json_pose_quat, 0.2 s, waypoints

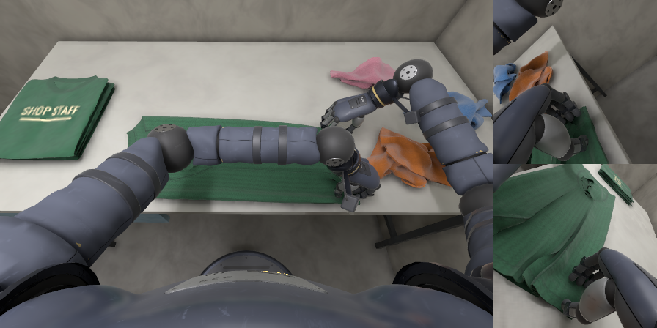R 519 -276 818, 0 0 -100, 1 100 0, 31, tips 15 23 125, 21 69 126, 4 69 126, -12 70 122, -28 73 110. L 323 -266 819, 0 -1 -100, 1 100 -1, 31, tips 15 -23 124, 21 -70 125, 4 -70 125, -13 -70 122, -28 -72 109. Base. Head 0 60. Camera 115 1 1336, 50 0 -87, 0 -100 0
{"right": {"position": [0.519, -0.276, 0.818], "rotation": [0.001, 0.003, 1.000, 0.000], "gripper": 0.031, "thumb": [0.015, 0.023, 0.125], "index": [0.021, 0.069, 0.126], "middle": [0.004, 0.069, 0.126], "ring": [-0.012, 0.070, 0.122], "little": [-0.028, 0.073, 0.110]}, "left": {"position": [0.323, -0.266, 0.819], "rotation": [0.001, -0.006, -1.000, 0.004], "gripper": 0.031, "thumb": [0.015, -0.023, 0.124], "index": [0.021, -0.070, 0.125], "middle": [0.004, -0.070, 0.125], "ring": [-0.013, -0.070, 0.122], "little": [-0.028, -0.072, 0.109]}, "base": [0.000, 0.000, 0.000], "head": [-0.002, 1.048]}

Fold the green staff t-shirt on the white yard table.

{"right": {"position": [0.519, -0.275, 0.814], "rotation": [-0.001, 0.003, 1.000, 0.000], "gripper": 0.021, "thumb": [0.015, 0.028, 0.125], "index": [0.021, 0.062, 0.126], "middle": [0.004, 0.064, 0.126], "ring": [-0.012, 0.065, 0.122], "little": [-0.028, 0.069, 0.110]}, "left": {"position": [0.324, -0.263, 0.816], "rotation": [0.002, -0.005, -1.000, 0.001], "gripper": 0.024, "thumb": [0.015, -0.027, 0.124], "index": [0.021, -0.065, 0.125], "middle": [0.004, -0.066, 0.125], "ring": [-0.013, -0.065, 0.122], "little": [-0.028, -0.067, 0.109]}, "head": [-0.008, 1.043]}
